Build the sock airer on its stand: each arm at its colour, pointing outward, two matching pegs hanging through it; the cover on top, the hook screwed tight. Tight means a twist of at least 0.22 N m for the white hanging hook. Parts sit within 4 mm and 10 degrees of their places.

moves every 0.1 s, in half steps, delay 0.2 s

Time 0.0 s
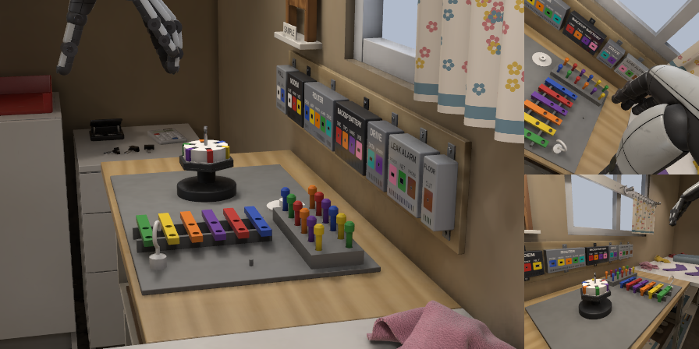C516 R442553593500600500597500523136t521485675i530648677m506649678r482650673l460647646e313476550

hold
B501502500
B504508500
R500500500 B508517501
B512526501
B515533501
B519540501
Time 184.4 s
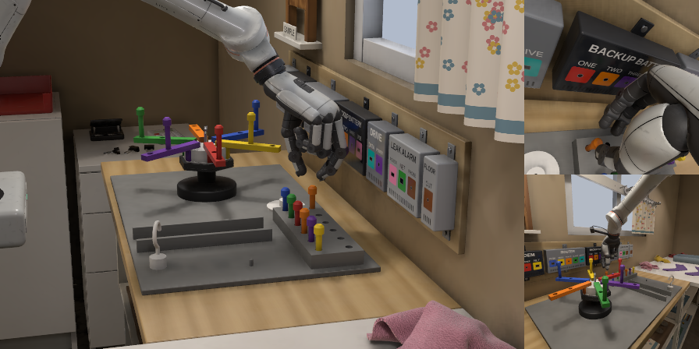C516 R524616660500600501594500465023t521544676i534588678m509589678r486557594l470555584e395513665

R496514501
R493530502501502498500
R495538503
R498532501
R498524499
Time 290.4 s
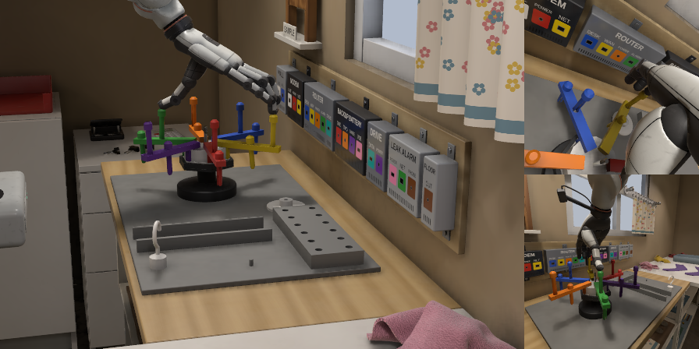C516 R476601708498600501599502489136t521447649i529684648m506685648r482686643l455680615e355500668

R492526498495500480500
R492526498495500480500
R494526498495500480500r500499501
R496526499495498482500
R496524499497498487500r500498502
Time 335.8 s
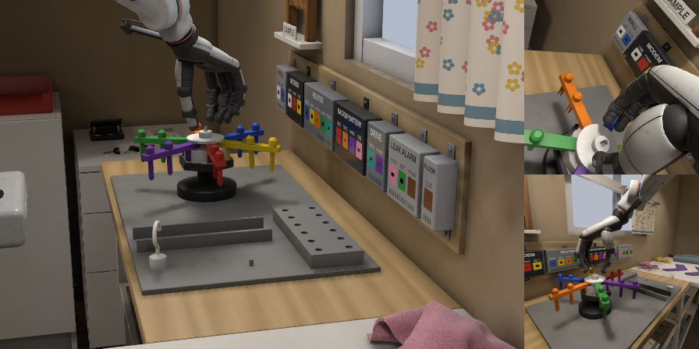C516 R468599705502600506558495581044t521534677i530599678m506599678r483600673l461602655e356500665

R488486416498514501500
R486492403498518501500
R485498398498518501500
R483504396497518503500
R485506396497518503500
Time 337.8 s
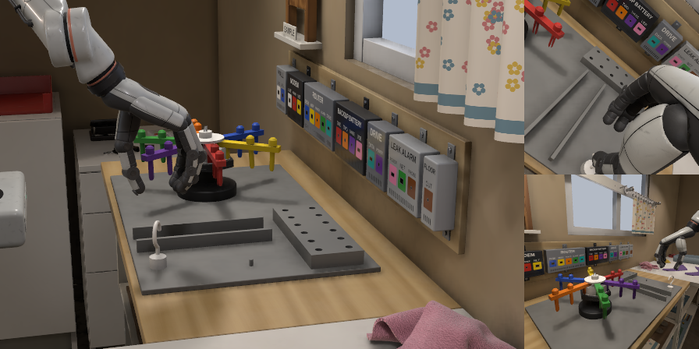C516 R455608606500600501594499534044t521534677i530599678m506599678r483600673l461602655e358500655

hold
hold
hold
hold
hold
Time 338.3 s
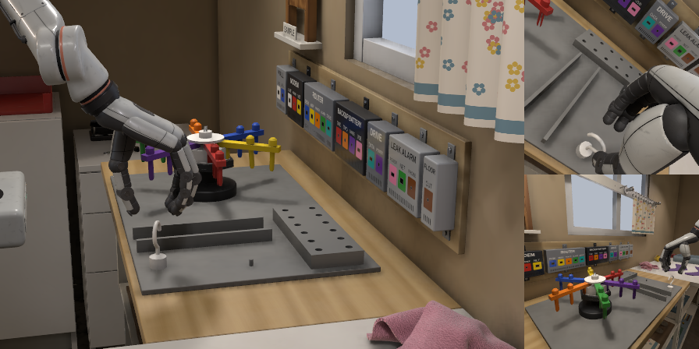C516 R454613600500600501595500530044t521534677i530599678m506599678r483600673l461602655e361501651

hold
R501500502
hold
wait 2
R499514502
R499532502
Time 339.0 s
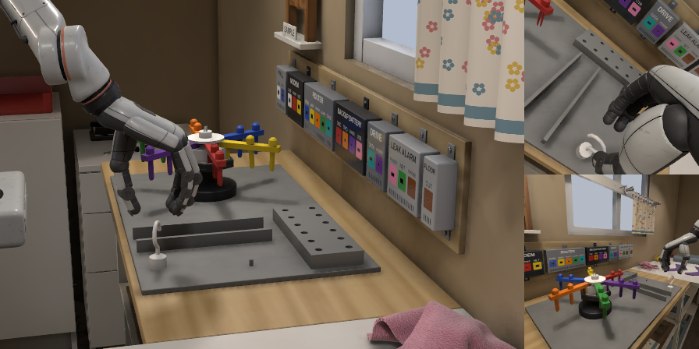C516 R454613600500600500595500530044t521534677i530599678m506599678r483600673l461602655e361501651

R499542502
R499542502
R499542502
R498542501
R498540501
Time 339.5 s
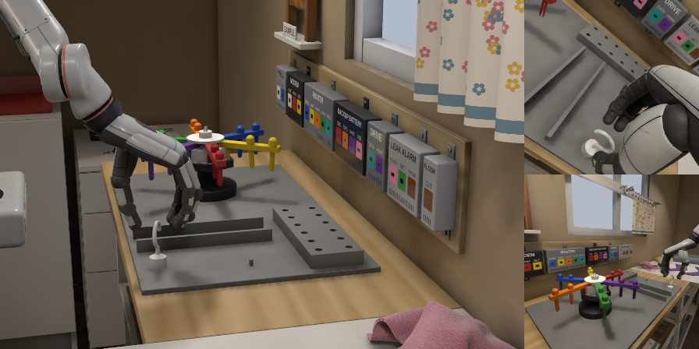C516 R454622600500600500595500530044t521534677i530599678m506599678r483600673l461602655e364502648

R498540501
R500540500
R500538500
R499522502
hold
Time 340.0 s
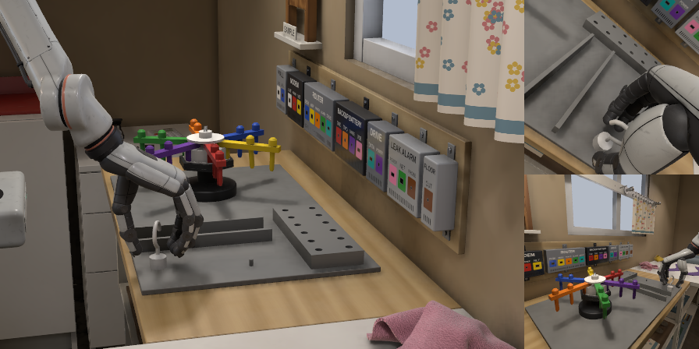C516 R454633600500600500595500530044t521534677i530599678m506599678r483600673l461602655e369504643

hold
hold
Rt500504500i500498500m500497500r500497500l500498500
Rt500506500i500496500m500494500r500495500l500496500
Rr500495500l500496500
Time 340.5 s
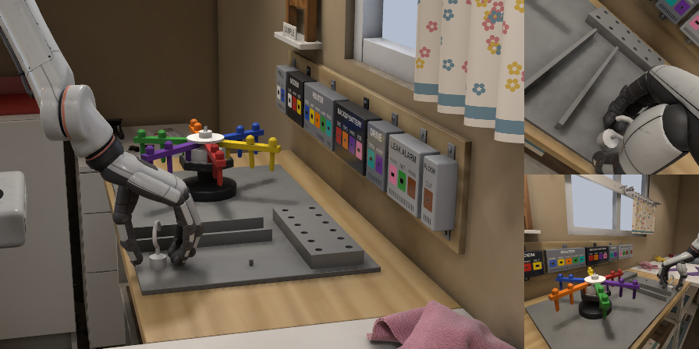C516 R454636600500600500595500530044t521534677i530599678m506599678r483600673l461602655e370505642

Rt500505500i500496500m500494500r500495500l500495500
Rt500505500i500496500m500494500r500495500l500495500
Ri500496500m500494500r500495500l500495500
Rt500504500i500496500m500494500r500495500l500494500
Rt500499500i500496501m500499500r500495500l500494499
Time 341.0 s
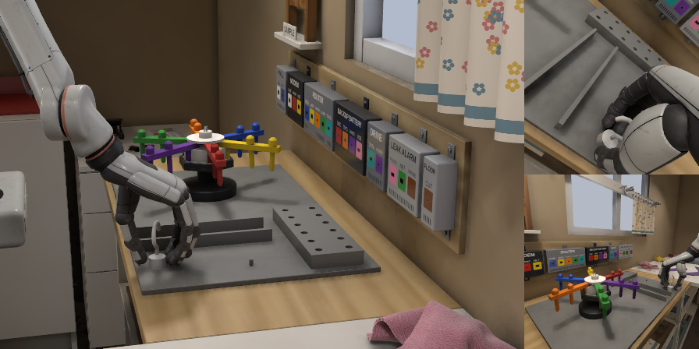C516 R454636600500600500595500530028t521542677i530593678m506590678r483592673l461595656e370505642

Ri500496500r500495500l500494499
Ri500495500r500495500l500494500
Ri500494499r500495500
Rt500501500i500495500r500495500l500496500
Rt500503499i500499500m500498499r500498500l500499500
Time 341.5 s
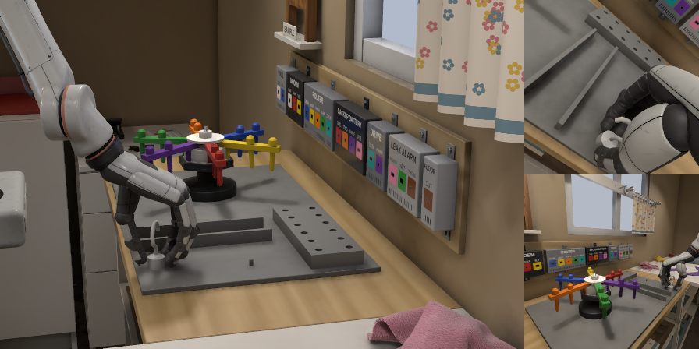C516 R454636600500600500595500530025t521541677i530586678m506589679r483584673l461586655e370505642

Rt501509498i499499499m500497499
Rt501512497i499497498
Rm500497499
Rt501511497i500494498m500496498
hold
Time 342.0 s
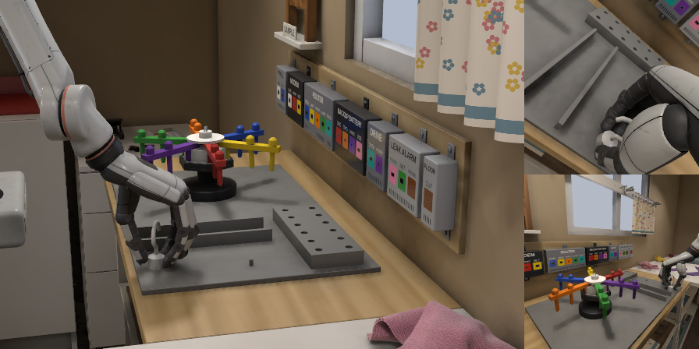C516 R454636600500600500595500530022t521544676i530586678m506588678r483581673l461584655e370505642

Ri500493498
Rt500510498
hold
hold
hold
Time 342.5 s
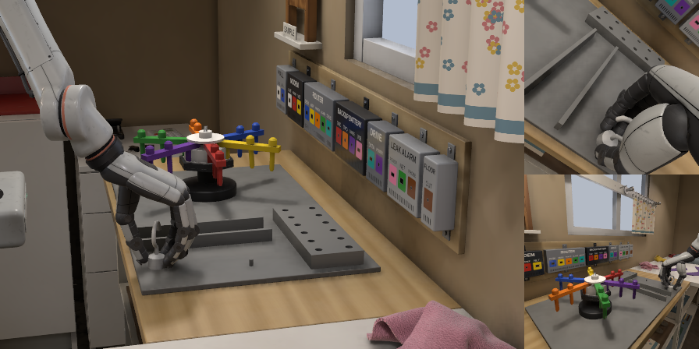C516 R454636600500600500595500530021t521544676i530585678m506588678r483581673l461584655e370505642

hold
R500496500
R498482499
R498466499
R499454502
R499452502
R499468502
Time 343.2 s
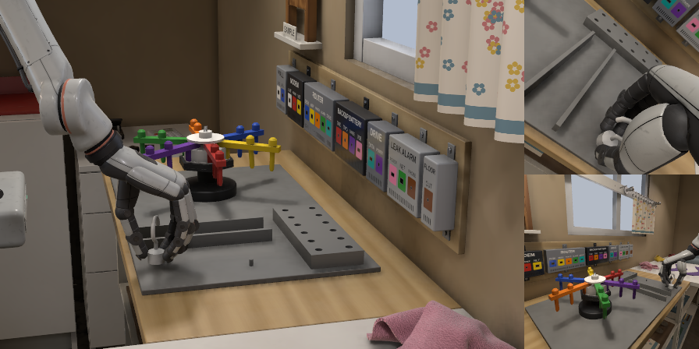C516 R454633600500600500595500530021t521544676i530585678m506588678r483581673l461584655e368504643

Rt501511497m500495498
R500500500m500495499
hold
Rt501510498
hold
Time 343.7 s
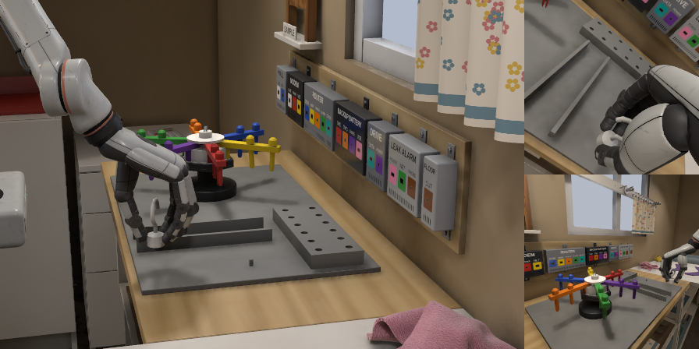C516 R454626600500600500595500530021t521544676i530585678m506588678r483581673l461584655e366503646

R500488508500496500500
R502472521500490500500
R504460538500480500500
R506458554500472500500t500511497
R509460565500466500500
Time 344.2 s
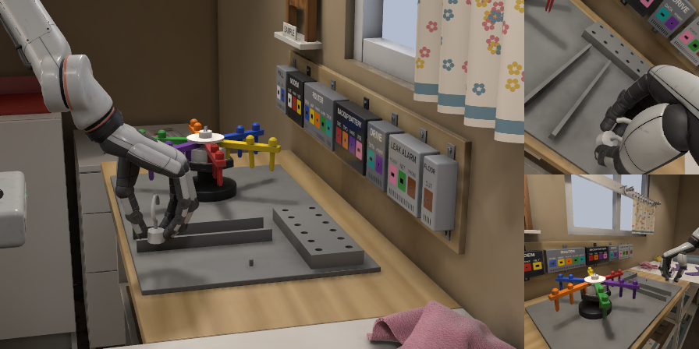C516 R455624602500600500594500533021t521544677i530585678m505587678r483581673l461584655e365503648

R510464569502464501500t501513496i499493498m501495497
R509466571502462501500t501515496
R509470571502462501500i499492498
R509472571502464501500m500494498
R509474571502464501500
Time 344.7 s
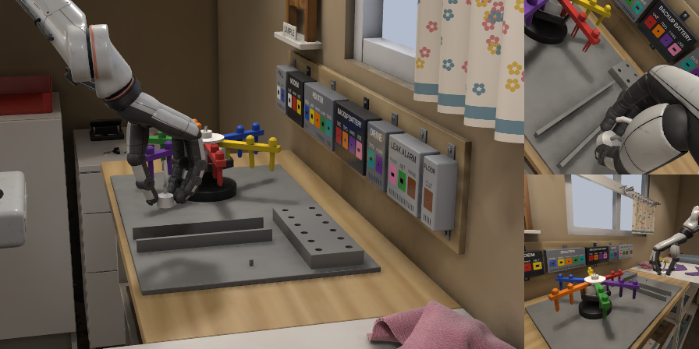C516 R457613619500600499579500561021t521544676i530585678m506588678r483581673l461584655e363501653

R509474571504462501500
R509476573504462501500
R509476571502464501500
R507478571502464501500
R509478571502462501500
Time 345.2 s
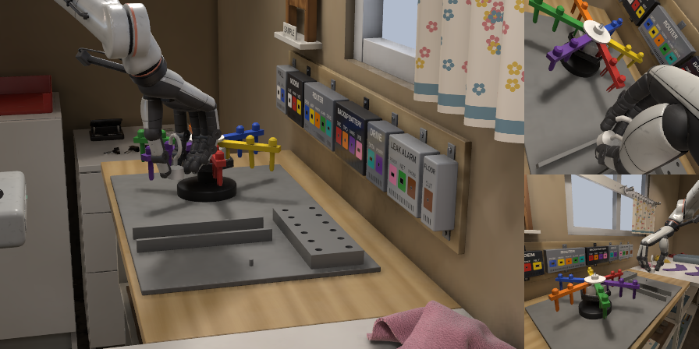C516 R459606638500600499554500584021t521545676i530585678m506588678r483581673l461584655e364501655

R509480571504464501500
R510480569504464501500
R509480571502462501500
R509482571502464501500
R509484571502464501500
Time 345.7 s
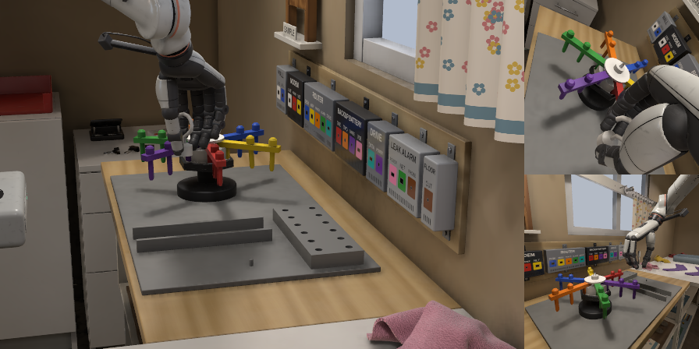C516 R462601657500600500522500598020t521545676i530585678m506588678r483581673l461584655e368502657

R508484569502464501500
R508484569502464501500
R508484569502464501500
R508486569502464501500
R508488569502464501500
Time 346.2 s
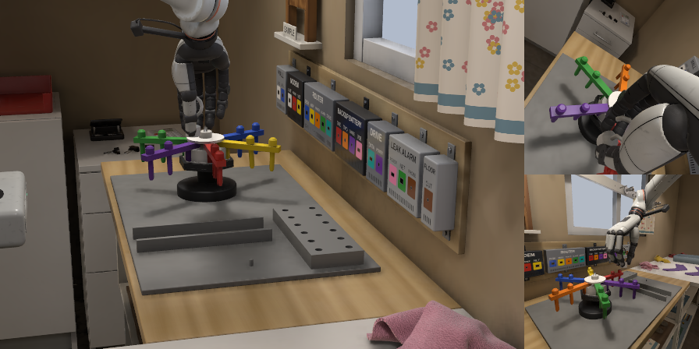C516 R464596676500600500487500599020t521545676i530585678m506588678r483581673l461584655e376504660

R508490569502464501500
R510494569502464501500
R508498569500464500500
R507506558500470500500
R503514542502478501500
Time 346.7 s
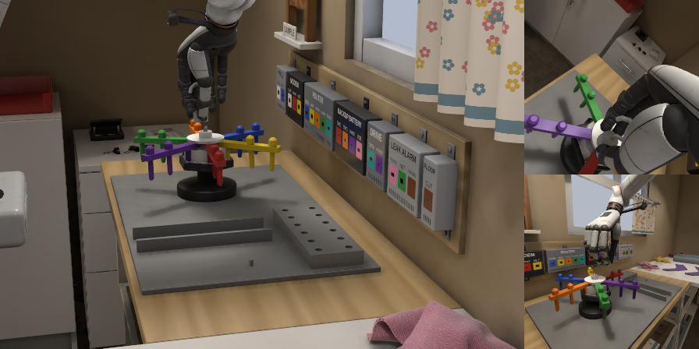C516 R467593695500600500454500589020t521545676i530585678m506588678r483581673l461584655e386508665

R502514523502486501500
R501508511
hold
Rt500509498i500494498
hold
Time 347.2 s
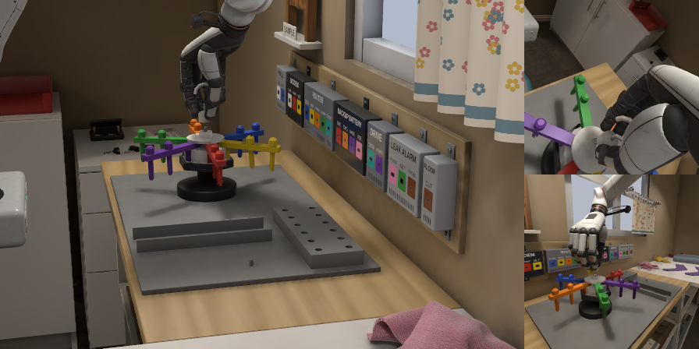C516 R468596705500600500438500579020t521545676i530585678m506588678r483581673l461584655e392511670

Rm500495498
hold
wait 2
R497498497
hold
hold
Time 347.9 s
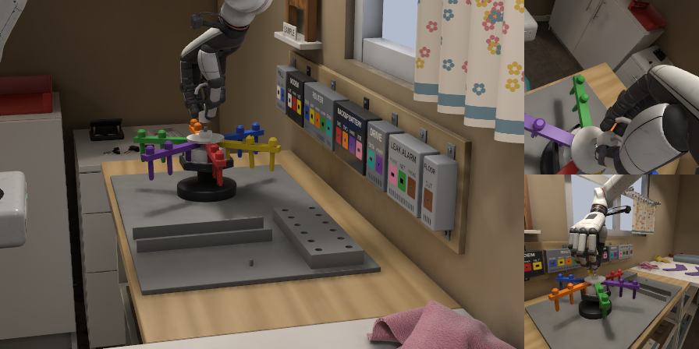C516 R468596705500600500439500579021t521544677i530585678m505587678r483581673l461584655e392511670

hold
R499506498500498500500
R497512495
R497510497
R499506498
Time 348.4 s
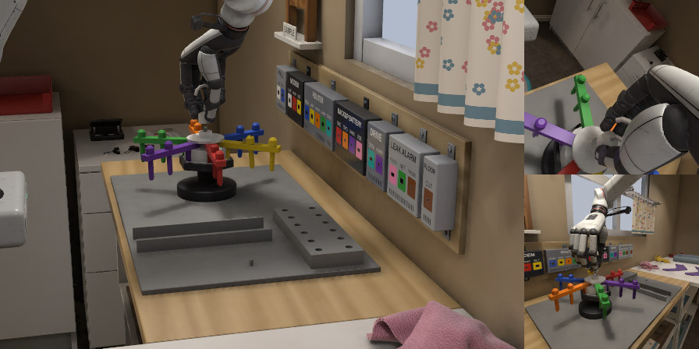C516 R468597705500600500438500578021t521544677i530585678m505587678r483581673l461584655e393511670

R499504498
R499506498
R498504499
R498504499
R498504499
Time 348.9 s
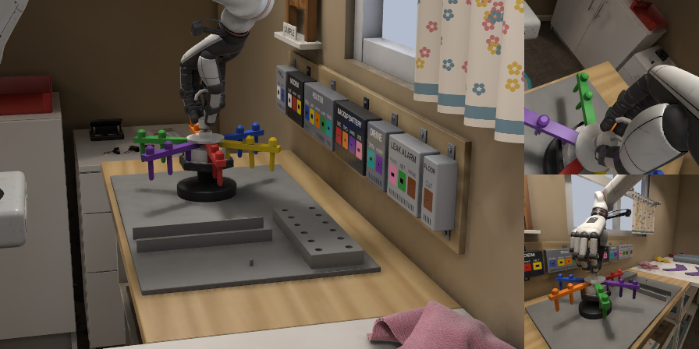C516 R468600704500600500438500578021t521544677i530585678m505587678r483581673l461584655e393512670

R498504499
hold
Rt500512497i499494498
Rt500510497
hold
R498500499t500513496i500493498m501495498
R498502499t500511498i500495499m501496499
R498504499500504500500t500511497i500494498
R498504501500530500500t500513497
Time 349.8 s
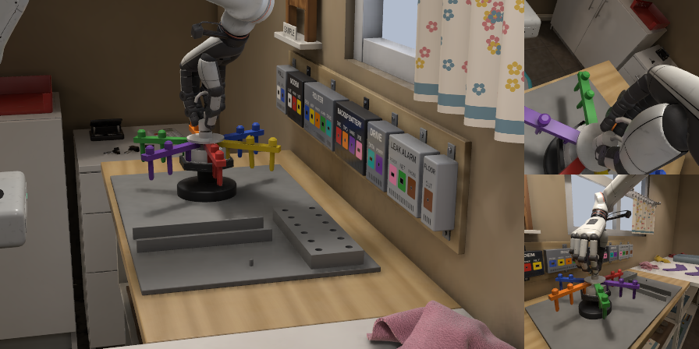C516 R468601704500600500438500578021t521543676i530584678m506587678r483581673l461584655e393512670

R498504501500558500500t501515496i499493497m500495498
R498504501500580500500t501516496i499493498
R499504502501592498500
R499502502501596496500
R501502502501594496500
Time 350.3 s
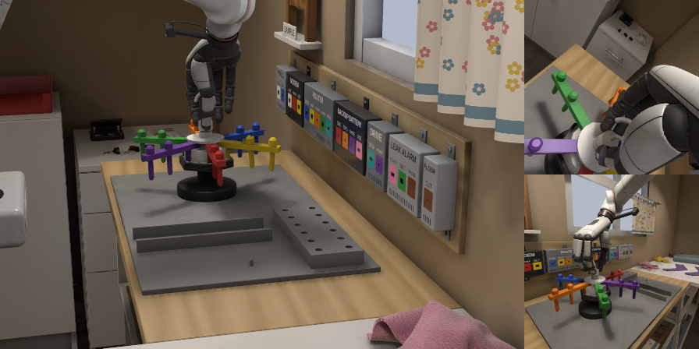C516 R468601705499600499479500598020t520544676i530584677m506587677r483581673l461584655e385507667

R501504502501588496500
R502504501501578496500
R502502499501570496500
R504502499499558498500
R502504499499550498500
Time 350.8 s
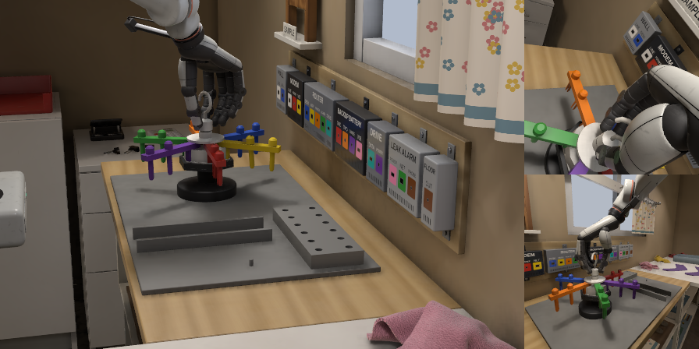C516 R468601706499600501556500583020t520544676i530584678m506587677r483581673l461584655e361500666

R502504499499544498500
R503502497499544498500
R503502497499542498500
R503502497499538498500
R503504497499536498500
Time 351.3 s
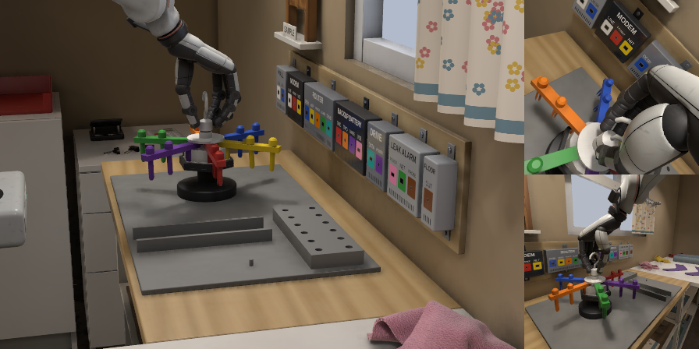C516 R469601706499600501587501550020t520544676i530584678m506587677r483581673l461584655e350499665

R503502497498536499500
R503502497498536499500
R503504497500538500500t502515496
R503502497500542500500
R504502495498544499500
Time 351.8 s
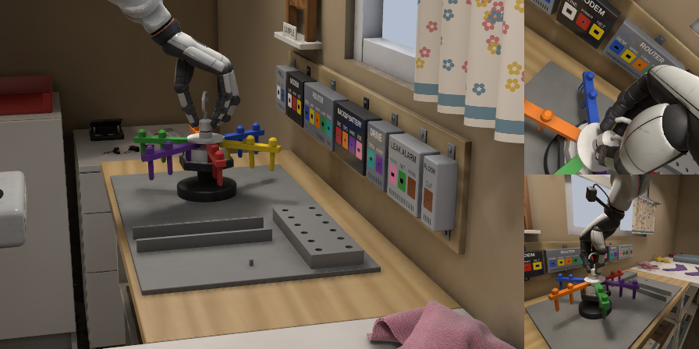C516 R469601706499600501599500517020t520544676i530584678m506587678r483581673l461584655e347499664

R504502495498544499500
R502502494498546499500
R502502494498558499500
R504502495498572499500
R504502493498584499500
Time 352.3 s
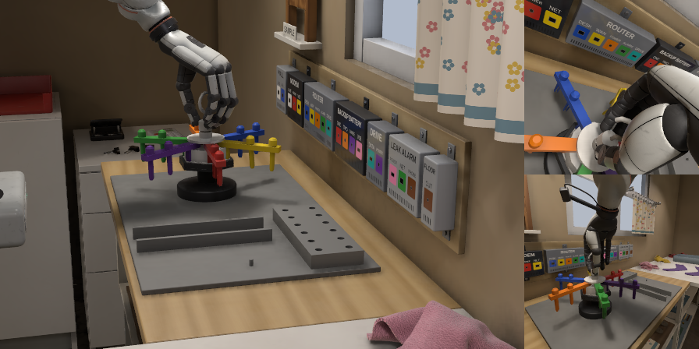C516 R470601706500600501597500476020t521544676i530584678m506587677r483581673l461584655e349499665

R502502492498594501500
R502502492498596501500
R502504492498598501500
R500502492498598501500
R499502489499600502500
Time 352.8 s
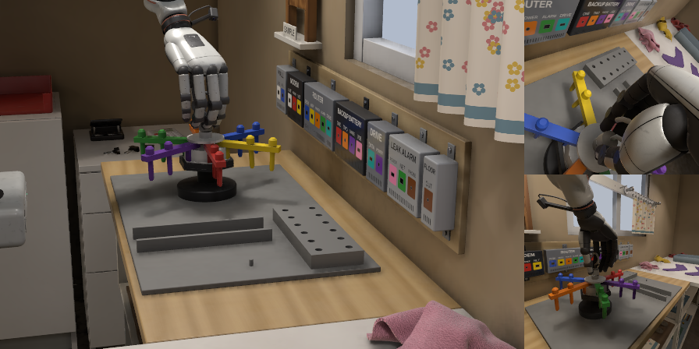C516 R470601705501600501548500412020t521544676i530584678m506587677r483581673l461584655e365502676

R496502491499598502500
R496502491499598502500
R496504493499598502500
R494502492501600502500
R493502494501600502500
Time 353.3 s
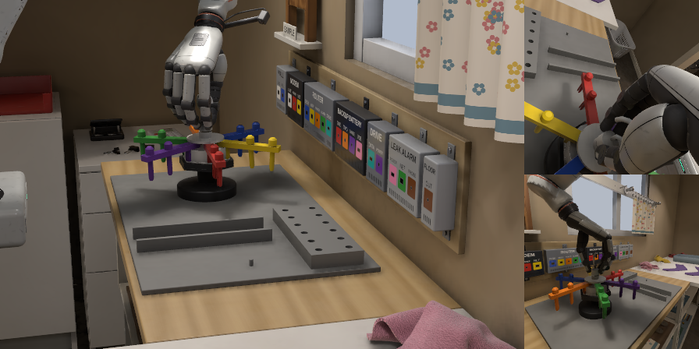C516 R470601704501600500460500408020t521544676i530584678m506587678r483581673l461584655e388512687

R493502494501598502500
R493502496501596502500
R493502496502594501500
R492502498502590501500
R492500498502578501500
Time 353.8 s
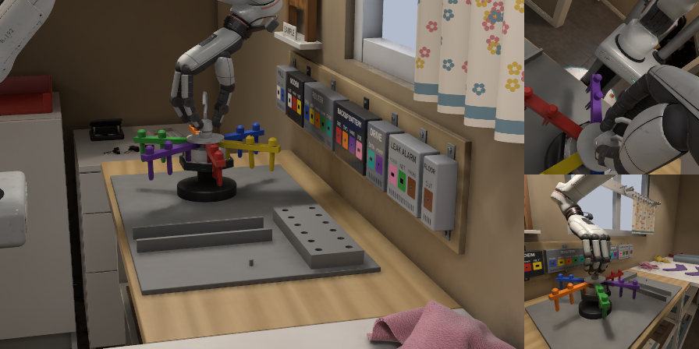C516 R469601704500600499403500476020t521544676i530584678m506587677r483581673l461584655e403521685

R494500498502558501500
R496500499502528501500
hold
hold
R499502498t502513497i499494498m500496499
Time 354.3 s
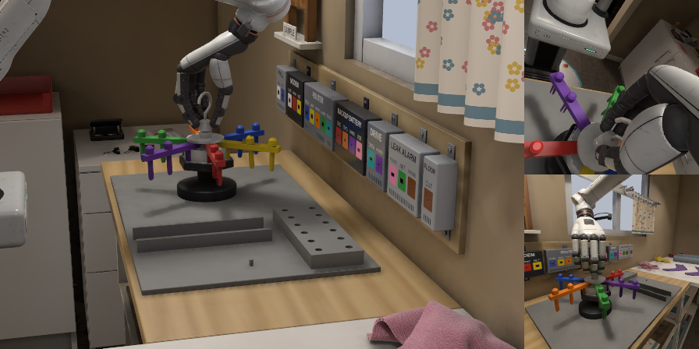C516 R469601704500600499404500527020t520544676i530584678m506587678r483581673l461584655e403519677

R501502496t501505499i500498499m500499499
R504502495t500499500i500501500m500501500
R504502495500496500500t500498500i500501500m500501500r500502500l500502500
R504500495500470500500t500497500i500501500m500501500r500503500l500503500
R505500497500444500500t500497500i500501500m500501500r500504500l500503500
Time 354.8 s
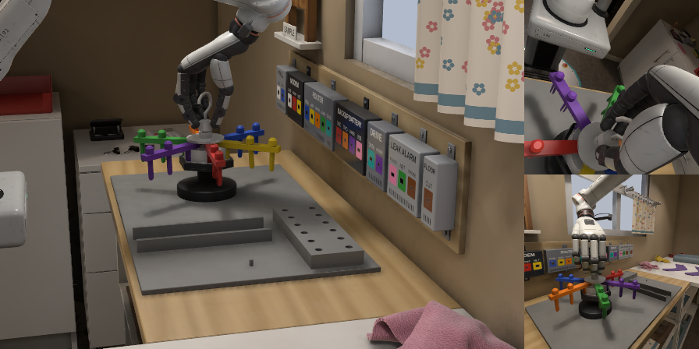C516 R469601703500600500404500526023t520543676i530586678m505589678r483581673l461584655e403520677

R504500499500430500500t500495500i500505500m501504500r500506500l500506500
R502500499498424499500t501494500i500511499m501508499r500512500l501511500
R502500501498420499500i499511499m501509499r500512500l501512500
R501498502498420499500t501498500i500506500m500505500r500509500l500509500
R501498502498420499500m500500501
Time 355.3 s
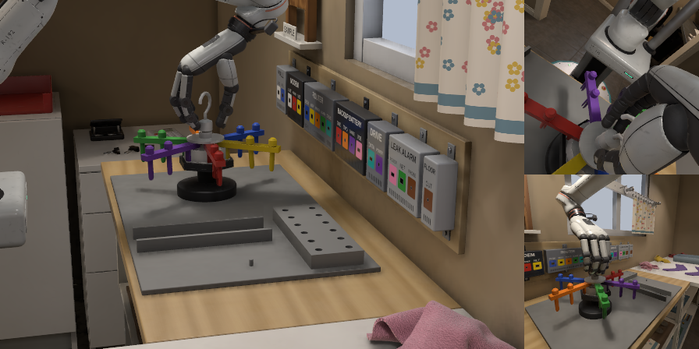C516 R470602703500600501404500471037t521537676i530594678m506595677r483592673l461594655e404522683

R499498504498420499500
R499498504498422499500i500499500
R499496504498422499500
R499496504498422499500
R498496501499422498500
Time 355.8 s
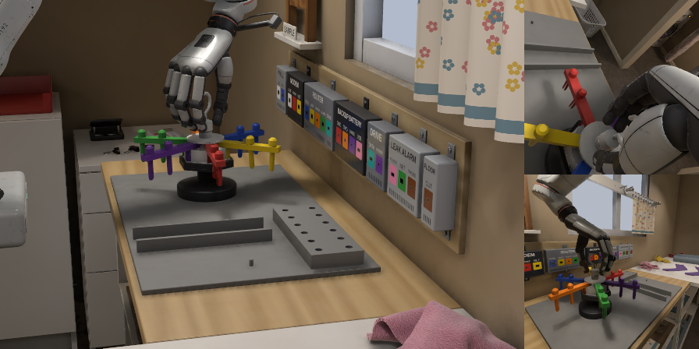C516 R471602704500600500450500413040t521536676i530598678m506597678r482598673l461601655e395517688

R498498501501422498500
R495496503501422498500
R495496503500420500500
R495496503501422498500
R494498500501422498500
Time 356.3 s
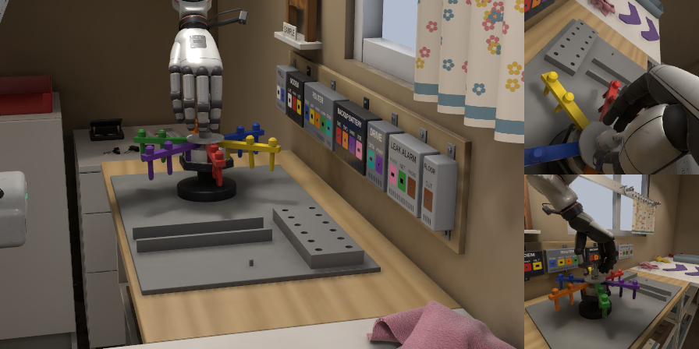C516 R470602706499600500521500402040t521536676i530597678m506597678r483598673l461601655e378507684

R494496500501422498500
R494496498501422498500
R494496498501422498500
R492496498502422499500
R492496498502426499500
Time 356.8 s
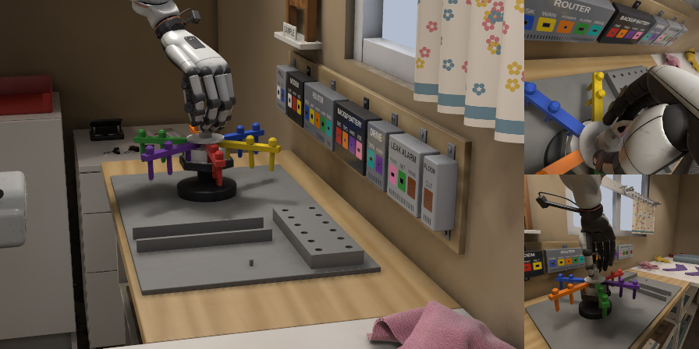C516 R469602706499600499582500442040t521536676i530597678m506597678r483598673l461601655e360500672

R495498496502436499500
R497498497502448499500
R497496495502454499500
R497496495502458499500
R499496496502462499500
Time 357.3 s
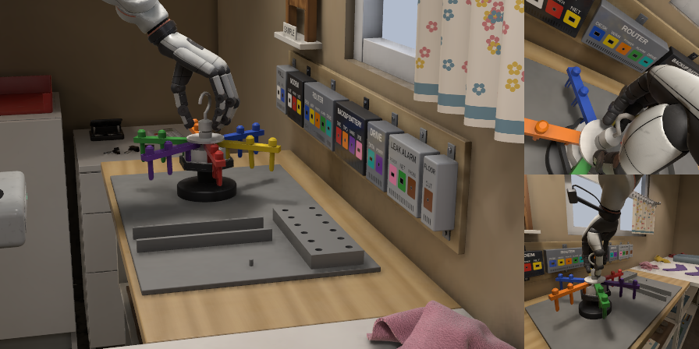C516 R468602706499600499600501499040t521536676i530597678m506597678r483598673l461601655e348499665

R499498496502464499500
R499498496501466498500
R499498496501466498500
R499498498502464501500
R499498498502462501500
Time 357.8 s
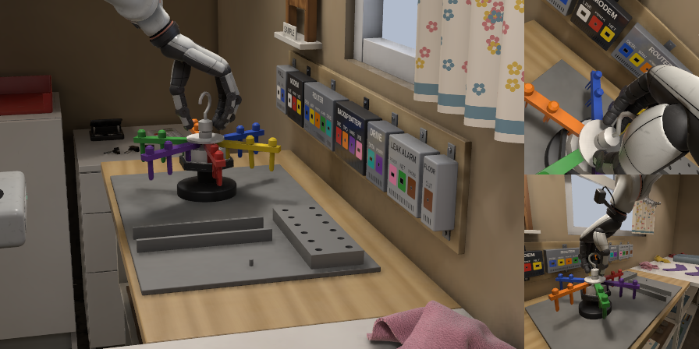C516 R468602706500600499594500534040t521536676i530597678m506597678r483598673l461601655e346499664

R499498496502462501500
R499498496502460501500
R499500496502454501500
R499500496502448501500
R499500496501442502500
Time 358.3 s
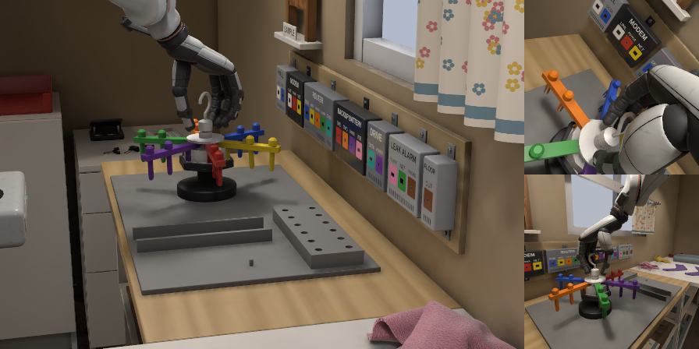C516 R468602705501600499575500566040t521536676i530597678m506597678r483598673l461601655e350499665

R499498496501432502500
R500500494501424502500
R500500494501424502500
R502500494499424504500
R502500494499424504500
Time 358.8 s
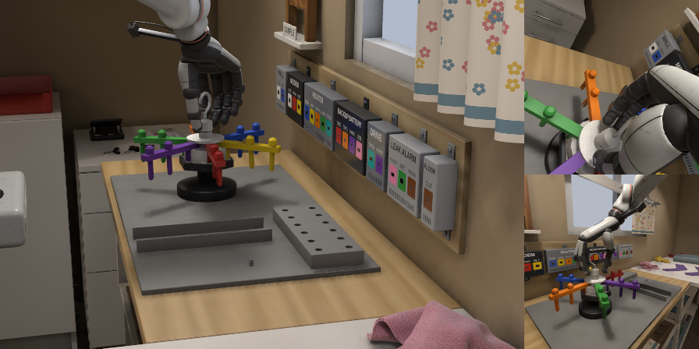C516 R468602704501600500522500598040t521536676i530597678m506597678r483598673l461601655e366501666

R502502494499424504500
R501502496499430504500
R501500496499444504500
R501500498499470504500
hold
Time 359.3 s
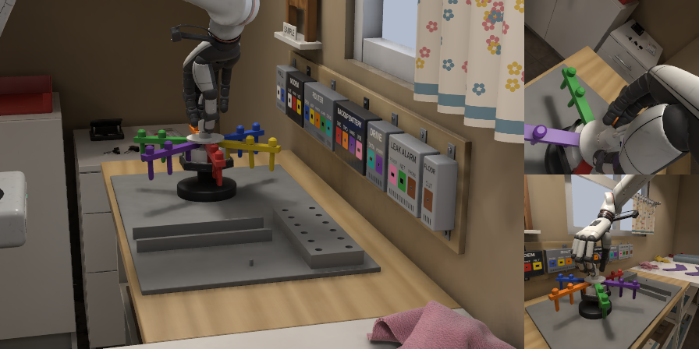C516 R468602704501600501455500589040t521536676i530597678m506597678r483598673l461601655e387508667

hold
hold
Rt500504500i500496500m500495500r500495500l500496500
Rl500495500
R496500499498500499500t500504500i500496500m500494499r500495500l500495500
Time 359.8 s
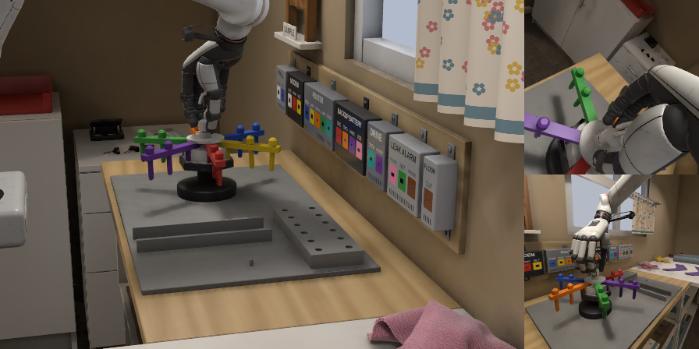C516 R468602703500600500448499586040t521536676i530597678m506597678r483598673l461600655e391510668

Rt500504500i500496500m500494500r500494500l500495500
Ri500496500m500499500r500495500l500495500
R499500498t500504500i500496500r500494500l500494500
Rt500504500i500496500r500494500l500494500
Rt500504500i500496500r500495500l500494500
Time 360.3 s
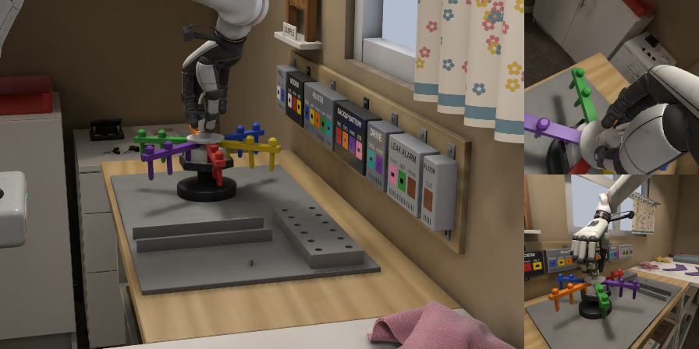C516 R468602704500600500448500586028t521542676i530590678m506591678r483589673l461592655e391510669

R497500497t500504500i499500500r500494500l500494500
Rt500504500i500501500r500494500l500494500
R499502498t500500499i500499500r500501500l500502500
R498502499500506500500t500505498i500494499m500497499
R496500499500530500500t501511496i499490497m500495498
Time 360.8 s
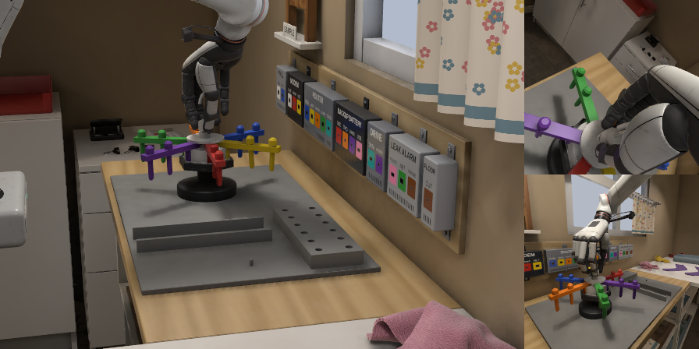C516 R468603703500600500448500586023t521547677i530589678m506593678r482580673l461583655e391510668

R496500501500556500500t501516496i499490497m500494498
R496498501500570500500t502515496
R498498501501578498500
R498498501501580496500m500494498l500499500
R498498501501578496500
